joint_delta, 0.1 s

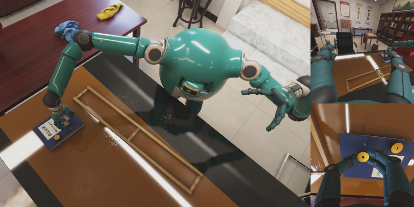R joints 54 105 -64 79 -67 64 -165, 381 -634 836, -1 1 -100, 89 -47 -1, 20, tips 0 -19 145, 12 19 146, -12 18 146. L joints 50 66 31 136 -81 62 -70, 390 172 1281, 58 -81 -7, -81 -58 6, 126, tips 0 75 145, 12 -74 147, -12 -74 147. Torso joints 434. Base. Camera 808 -193 1904, -51 1 -86, -14 99 9

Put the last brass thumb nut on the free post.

R502498501502496502506485t500505498i500495499m500497499 B500500500
